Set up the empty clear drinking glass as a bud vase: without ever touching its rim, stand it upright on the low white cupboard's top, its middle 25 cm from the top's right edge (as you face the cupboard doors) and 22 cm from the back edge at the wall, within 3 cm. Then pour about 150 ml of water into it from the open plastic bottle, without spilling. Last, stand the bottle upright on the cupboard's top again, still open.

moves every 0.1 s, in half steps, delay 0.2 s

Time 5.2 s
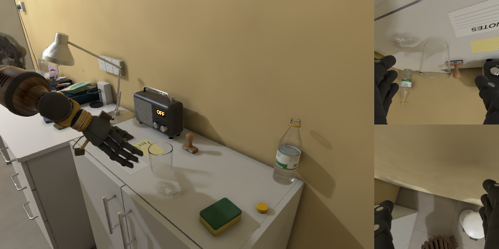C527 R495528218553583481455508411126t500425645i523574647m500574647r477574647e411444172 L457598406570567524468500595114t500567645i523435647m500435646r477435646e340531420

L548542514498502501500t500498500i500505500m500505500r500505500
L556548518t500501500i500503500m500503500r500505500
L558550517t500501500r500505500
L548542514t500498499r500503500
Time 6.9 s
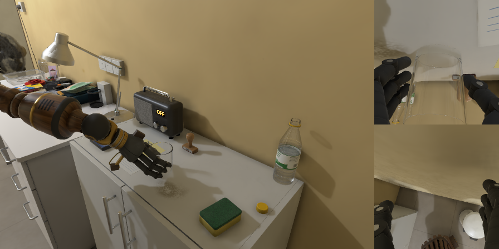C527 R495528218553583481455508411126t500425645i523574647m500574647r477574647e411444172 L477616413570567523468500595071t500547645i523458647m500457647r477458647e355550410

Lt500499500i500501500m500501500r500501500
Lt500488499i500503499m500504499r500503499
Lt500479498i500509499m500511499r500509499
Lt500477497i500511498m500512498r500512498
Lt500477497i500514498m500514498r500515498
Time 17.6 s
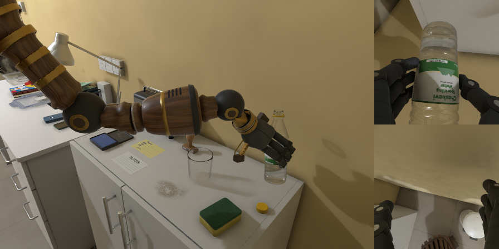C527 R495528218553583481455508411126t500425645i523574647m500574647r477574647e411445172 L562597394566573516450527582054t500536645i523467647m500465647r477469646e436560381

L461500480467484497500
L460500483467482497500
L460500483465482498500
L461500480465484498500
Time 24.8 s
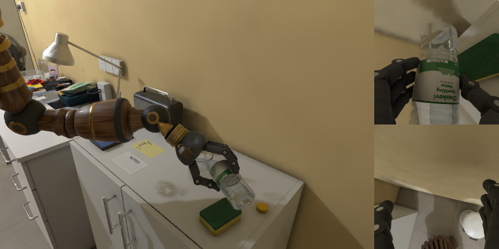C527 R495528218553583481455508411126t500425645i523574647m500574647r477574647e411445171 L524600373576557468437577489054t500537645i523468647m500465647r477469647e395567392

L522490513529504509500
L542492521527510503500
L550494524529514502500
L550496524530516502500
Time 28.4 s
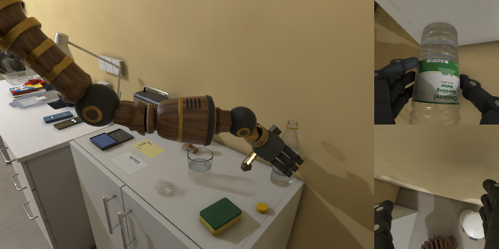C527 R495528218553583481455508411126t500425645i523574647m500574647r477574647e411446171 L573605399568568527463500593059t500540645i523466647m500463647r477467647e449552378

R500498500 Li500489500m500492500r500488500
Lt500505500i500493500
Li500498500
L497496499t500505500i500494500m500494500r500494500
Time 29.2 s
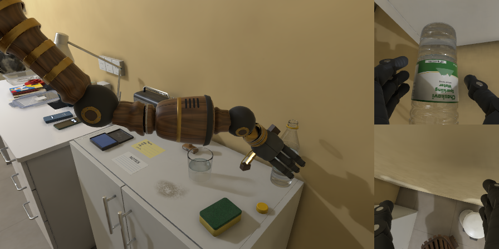C527 R495528219553583481455509411126t500425645i523574647m500574647r477574647e411445172 L571603398568568527463500593090t500554645i523446647m500446647r477446647e445554378

L444442476
L439438478t500504500i500497500m500497500r500497500
L447446483t500507500i500494500m500494500r500494500
R499498503 L457460488
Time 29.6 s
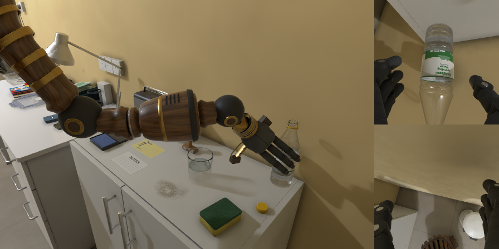C527 R495528218553583481455508411126t500425645i523574647m500574647r477574647e411446171 L561592393568568527464500593099t500559645i523442647m500442647r477442647e434561376

L472474493
L485484495
Lm500499499
R500500500
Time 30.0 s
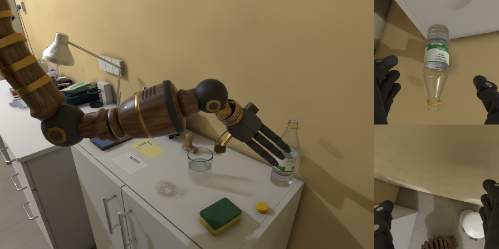C527 R495528218553583481455508411126t500425645i523574647m500574647r477574647e411445172 L552584391568568527463500593111t500565645i523437647m500437647r477437647e429563374

hold
hold
hold
hold
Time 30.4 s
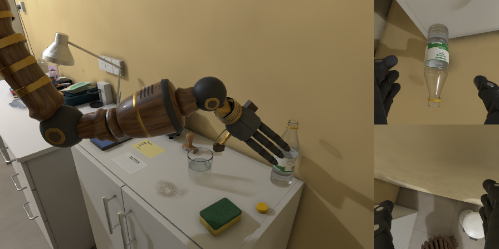C527 R495528218553583481455508411126t500425645i523574647m500574647r477574647e411445172 L552584390568568527463500593112t500566645i523436647m500436646r477436647e429563374

hold
hold
hold
hold
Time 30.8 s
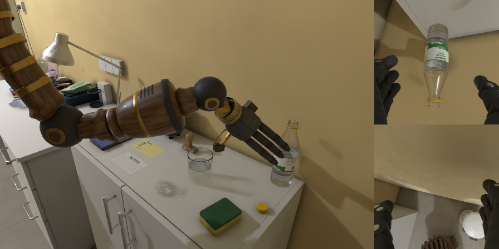C527 R495528218553583481455508411126t500425645i523574647m500574647r477574647e411445172 L552584390568568527463500593112t500566645i523436647m500436646r477436647e429563374

hold
hold
hold
hold
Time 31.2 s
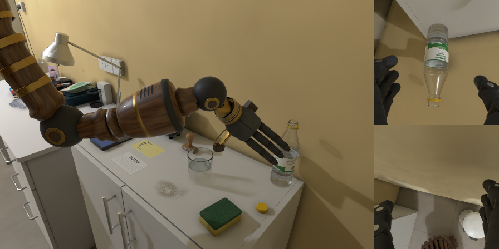C527 R495528219553583481455508411126t500425645i523574647m500574647r477574647e411445172 L552584390568568527463500593112t500566645i523436647m500436646r477436647e429563374

hold
hold
hold
hold
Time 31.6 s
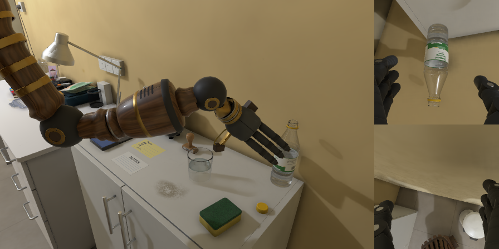C527 R495528219553583481455508411126t500425645i523574647m500574647r477574647e411445172 L552584390568568527463500593112t500566645i523436647m500436646r477436647e429563374

done
